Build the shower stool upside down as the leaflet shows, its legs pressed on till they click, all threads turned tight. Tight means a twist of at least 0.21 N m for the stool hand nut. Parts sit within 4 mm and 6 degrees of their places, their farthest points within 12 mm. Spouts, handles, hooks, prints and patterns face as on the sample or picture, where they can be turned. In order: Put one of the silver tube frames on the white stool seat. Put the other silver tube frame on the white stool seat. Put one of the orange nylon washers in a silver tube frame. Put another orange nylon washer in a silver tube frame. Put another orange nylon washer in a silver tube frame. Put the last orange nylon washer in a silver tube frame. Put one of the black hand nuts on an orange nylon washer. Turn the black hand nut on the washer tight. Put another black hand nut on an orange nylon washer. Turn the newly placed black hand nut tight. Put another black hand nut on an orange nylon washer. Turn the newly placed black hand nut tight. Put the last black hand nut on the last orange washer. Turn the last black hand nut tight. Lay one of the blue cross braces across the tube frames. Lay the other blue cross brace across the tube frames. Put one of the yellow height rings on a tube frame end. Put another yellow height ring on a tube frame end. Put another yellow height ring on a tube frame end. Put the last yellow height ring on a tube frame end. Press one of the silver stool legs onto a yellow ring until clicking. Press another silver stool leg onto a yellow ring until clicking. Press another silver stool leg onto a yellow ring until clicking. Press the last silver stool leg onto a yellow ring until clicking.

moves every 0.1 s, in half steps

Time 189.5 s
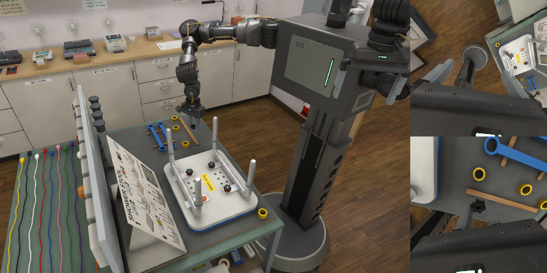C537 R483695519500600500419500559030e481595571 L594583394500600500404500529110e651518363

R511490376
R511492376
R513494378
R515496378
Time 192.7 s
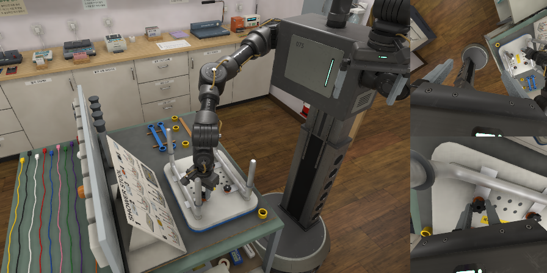C537 R495705420500600500419500559030e504608474 L594583394500600500404500529110e651518363

R500510500
R500508500
hold
hold
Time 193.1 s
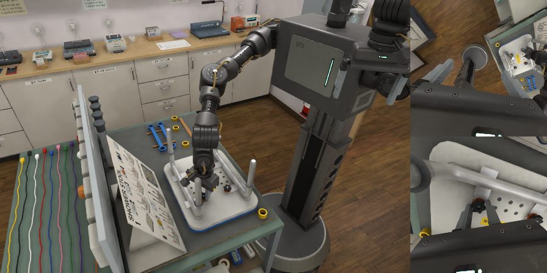C537 R495706420500600500419500559030e505609473 L594583394500600500404500529110e651518363

hold
R500500500
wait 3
R500502500500530500500
R503502500500564500500
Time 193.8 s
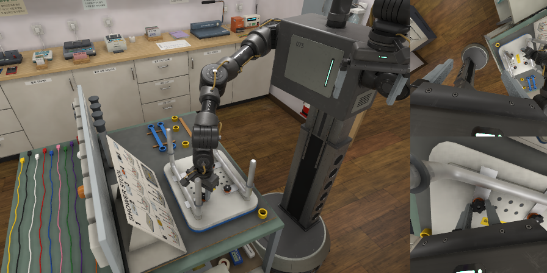C537 R495706420500600500422500563030e505609473 L594583394500600500404500529110e651518363

R503502500500594500500
R503502500500612500500
R503502500500620500500
R503502500500622500500
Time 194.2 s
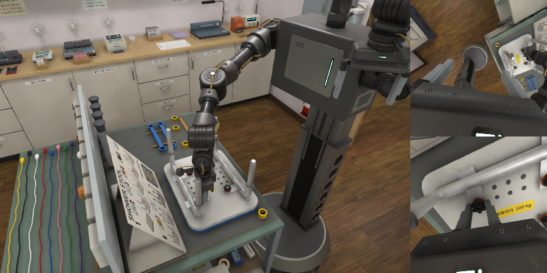C537 R495706420500600500482500598030e505613474 L594583394500600500404500529110e651518363

R503502500500624500500
R503502500500620500500
R503502500500594500500
R503502500500564500500
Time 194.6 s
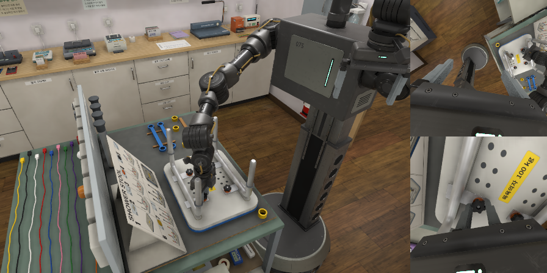C537 R495706420500600500555500583030e506617475 L594583394500600500404500529110e651518363

R503502500500546500500
R503502500500542500500
R503502500500542500500
R503502500500546500500
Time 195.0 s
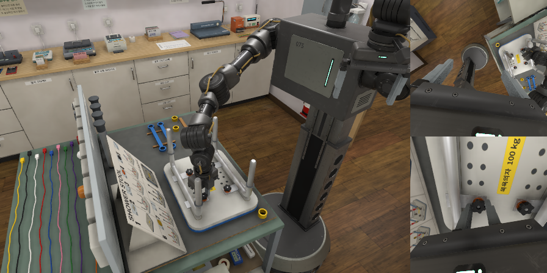C537 R495706420500600500577500563030e507618475 L594583394500600500404500529110e651518363

R503502500500572500500
R503502500499596501500
R503502500499586501500
R503502500500562500500
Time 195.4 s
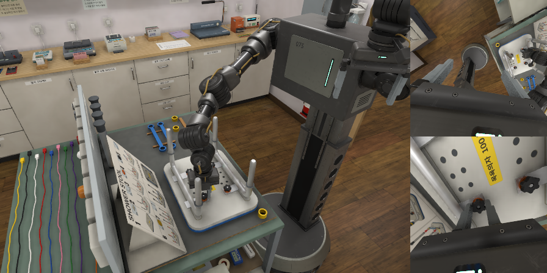C537 R495706420500600500599500515030e507620476 L594583394500600500404500529110e651518363

R503502500500546500500
R503502500500542500500
R503502500500542500500
R503502500500542500500
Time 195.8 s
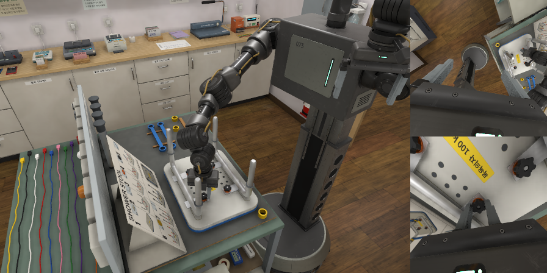C537 R495706420500600500599500485030e507621476 L594583394500600500404500529110e651518363

R503502500500542500500
R503502500500540500500
R503502500500540500500
R503502500500542500500
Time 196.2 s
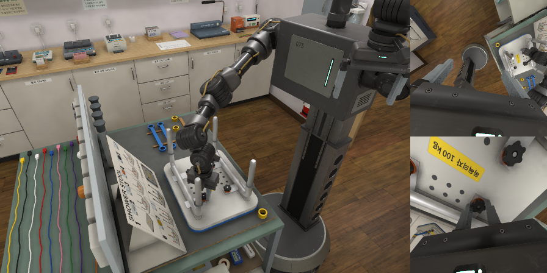C537 R495706420500600500591500459030e508622476 L594583394500600500404500529110e651518363

R503502500500542500500
R503502500500544500500
R501502499500556500500
R501502499500560500511
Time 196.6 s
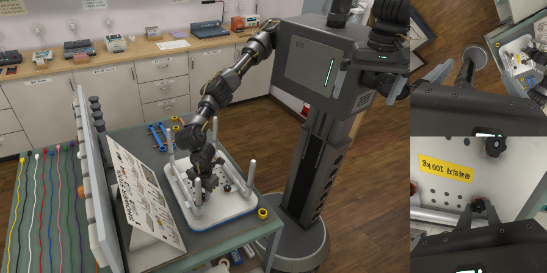C537 R495706420500600500574500433030e508623477 L594583394500600500404500529110e651518363

R501502499500518500500
R503502500500466500500
R500500500499444501500
R500500500500448500500
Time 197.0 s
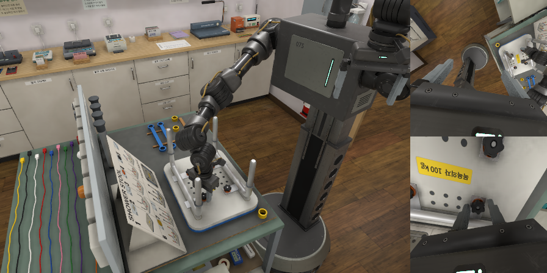C537 R495707420500600500579500438041e508624477 L594583394500600500404500529110e651518363

R499500501500456500500
R500498500500460500500
R500500500500460500500
R500500500500454500500
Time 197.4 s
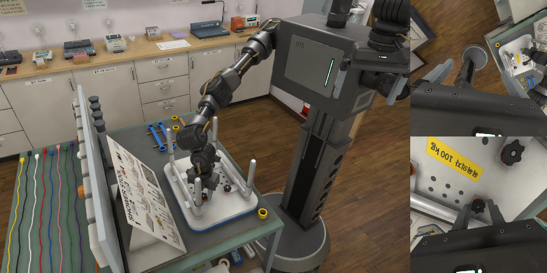C537 R495707420500600500593500464041e508623477 L594583394500600500404500529110e651518363

R500500500500428500500
R500500500500400500500
R500498500500384500500e494480495
R501498501500380500500
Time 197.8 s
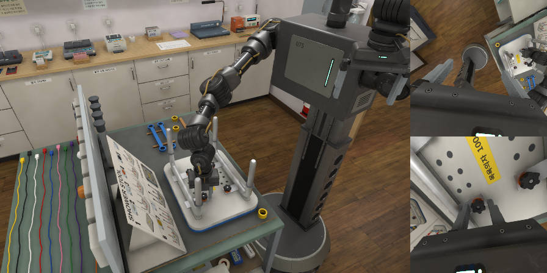C537 R495707420500600500597500524041e507620476 L594583394500600500404500529110e651518363

R500500503500378500500
R500500500500378500500
R500500500500378500500
R500498500500378500500
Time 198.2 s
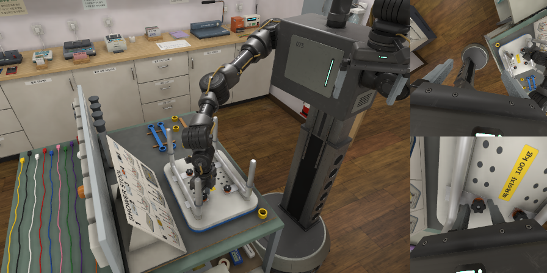C537 R495707420500600500548500588041e506617475 L594583394500600500404500529110e651518363

R500500500500378500500
R500500500500378500500
R500500500500378500500
R500500500500382500500
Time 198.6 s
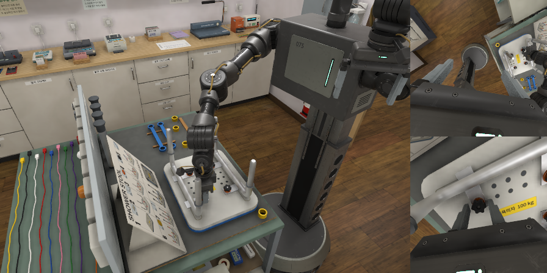C537 R495707420500600500468500595041e506613474 L594583394500600500404500529110e651518363

R500498500500394500500e496472496
R501500501500420500482
R499498501500478500500
R500500500499538499500
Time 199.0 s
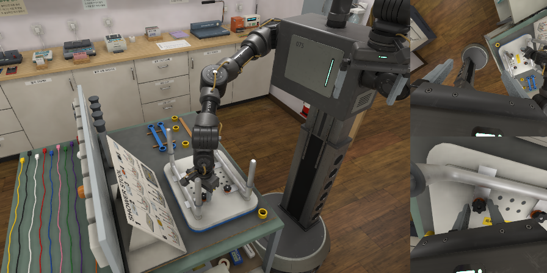C537 R495707420500600501425500566033e505610473 L594583394500600500404500529110e651518363

R500500500499588499500
R501500499500612500500
R501500499500620500500
R501500499500618500492
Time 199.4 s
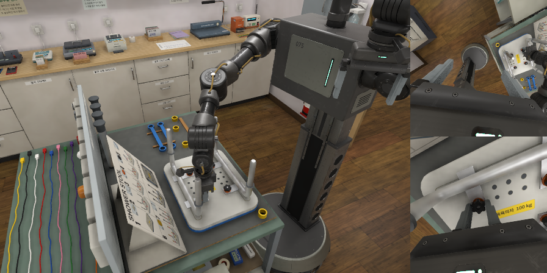C537 R495707420500600500483500598030e506613474 L594583394500600500404500529110e651518363

R500500500500592500500
R500500500500562500500
R500500500500546500500
R500500500500540500500
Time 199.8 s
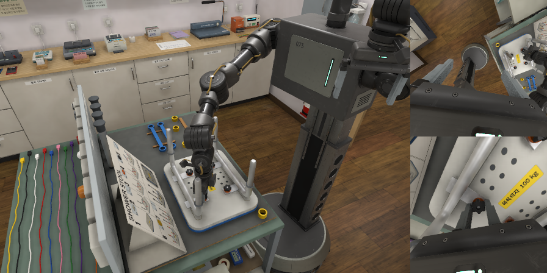C537 R495707420500600500533500595029e506616475 L594583394500600500404500529110e651518363

R500500500500540500500
R500500500500546500500
R500500500499572501500
R500500500499600501500
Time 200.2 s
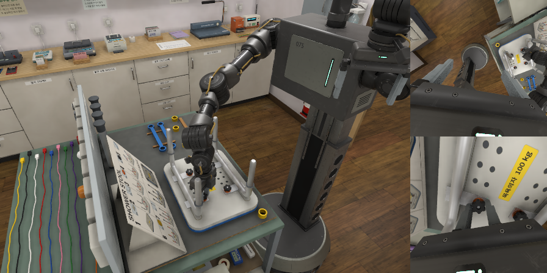C537 R495707420500600500563500577029e506617475 L594583394500600500404500529110e651518363

R500500500500616500500
R500500500500616500500
R501500501500592500500
R501500501500564500500
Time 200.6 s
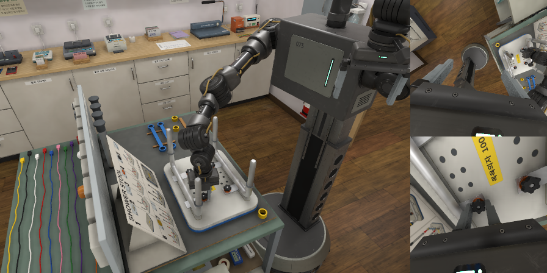C537 R495707420500600500599500515029e507620476 L594583394500600500404500529110e651518363

R501500501500544500500
R501500501500540500500
R501500501500540500500
R501500501500546500500
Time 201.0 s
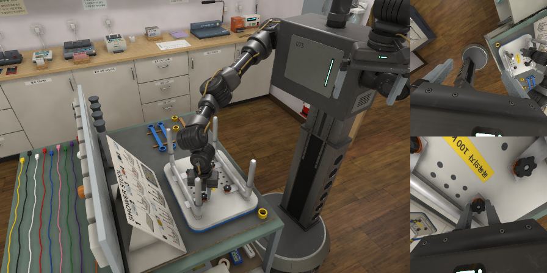C537 R495707420500600500599500485029e508622476 L594583394500600500404500529110e651518363

R501500501500570500500
R501500501500596500500
R503500500500602500500
R503500500500586500500
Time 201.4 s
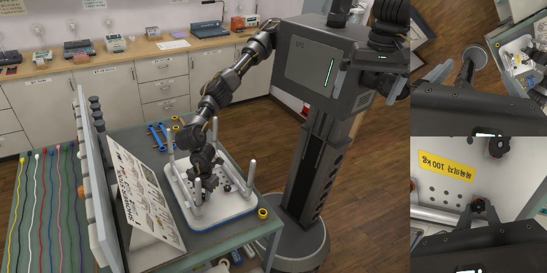C537 R495707420500600500575500434029e508624477 L594583394500600500404500529110e651518363

R503500500500552500500
hold
R503500500500504500500
hold
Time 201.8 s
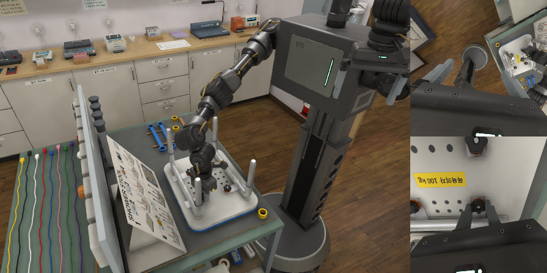C537 R495707420500600500558500419029e509624477 L594583394500600500404500529110e651518363

hold
R503500500500468500512
R503500500500436500500
R503500500500404500500
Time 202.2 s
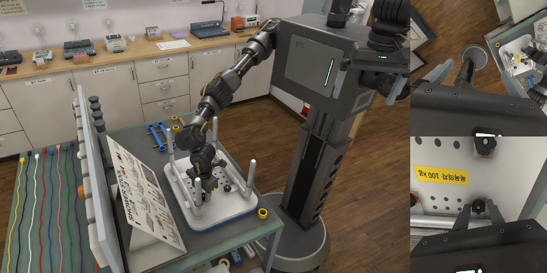C537 R495707420500600500573500431041e508624477 L594583394500600500404500529110e651518363

R500498500500390500500
R499498501500380500500
R499500501500378500500e493480496
R500500500500378500500
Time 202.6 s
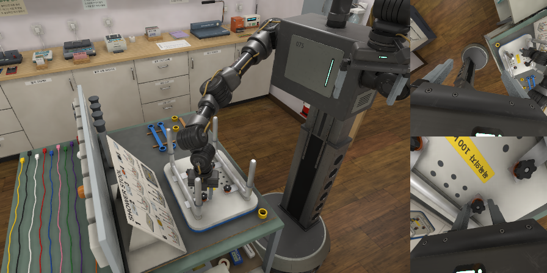C537 R495707420500600500600500502041e507621476 L594583394500600500404500529110e651518363

R500498500499378501500
R501500501500376500500
R500500500500378500500
R500500500500378500500
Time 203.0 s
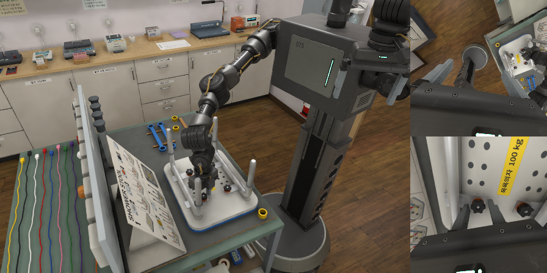C537 R495707420500600500565500576041e506618475 L594583394500600500404500529110e651518363

R500498500500380500500
R500500500500378500500
R500500500500378500500
R500500500500378500500
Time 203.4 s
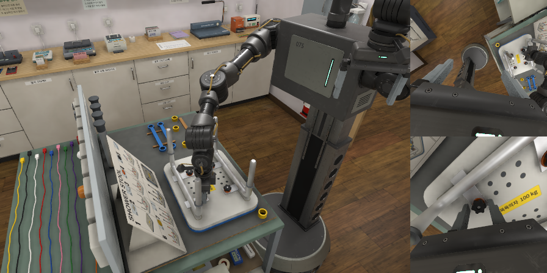C537 R495707420500600500488500599041e506614474 L594583394500600500404500529110e651518363

R500498500500380500500
R500498500500392500500
R500500500500418500481
R499500501500480500500
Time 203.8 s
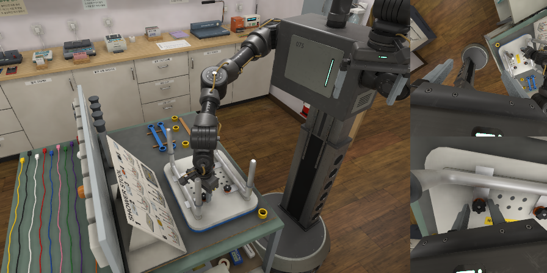C537 R495707420500600501425500566041e505611473 L594583394500600500404500529110e651518363

R500500500499540499500
R499500501500588500500
R503500500500612500500
R503500500500622500500
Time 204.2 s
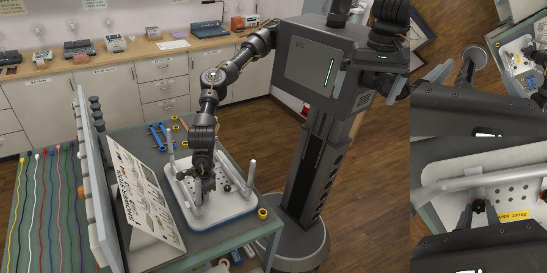C537 R495707420500600500462500592029e506613474 L594583394500600500404500529110e651518363

R503500500500624500492
R503500500500624500500
R503500500500624500500
R503500500500622500500
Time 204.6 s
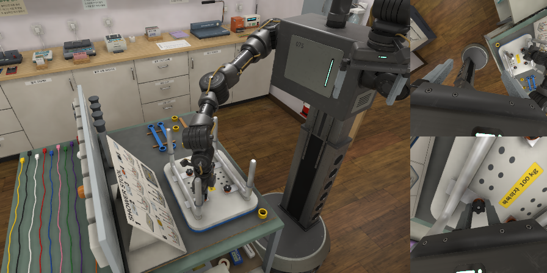C537 R495707420500600500543500590029e506617475 L594583394500600500404500529110e651518363

R503500500500622500500
R503500500500622500500
R501500499499622499500
R501500499499622501500e502510504
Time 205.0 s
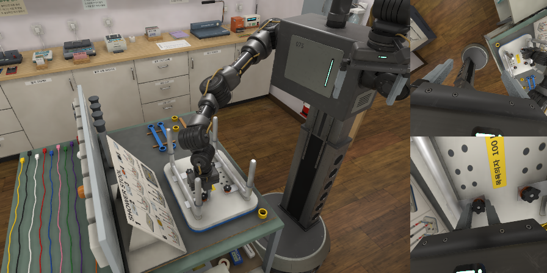C537 R495707420500600500596500529029e507620476 L594583394500600500404500529110e651518363

R501500499499624501500
R501500499500622500500
R501500499500620500500
R501500499499608501500
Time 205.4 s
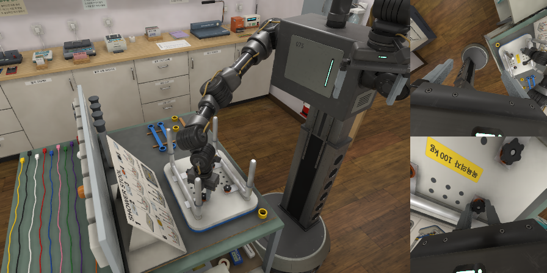C537 R495707420500600500586500449029e508623476 L594583394500600500404500529110e651518363

R501500499499582501512
R501500499500520500500
R501500499500460500500
R500500500500414500500
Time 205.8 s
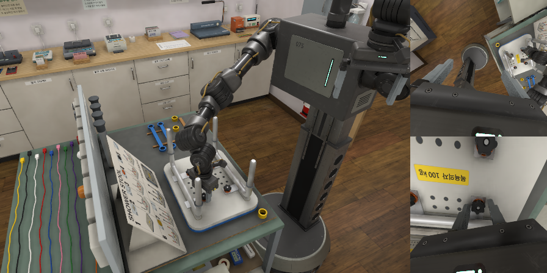C537 R495707420500600500573500432041e509623476 L594583394500600500404500529110e651518363

R499500501500390500500
R499500501500380500500
R499500501500378500500
R500498500500378500500
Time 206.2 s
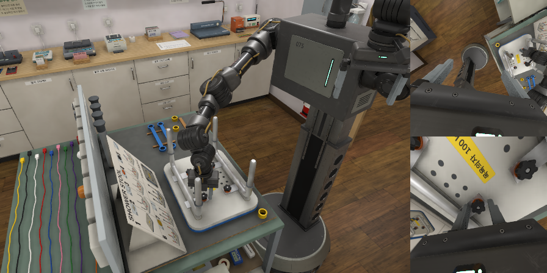C537 R495707420500600500600500503041e508621476 L594583394500600500404500529110e651518363

R501498499500380500500
R501500501500378500500
R500500500500376500500
R499500501500378500500
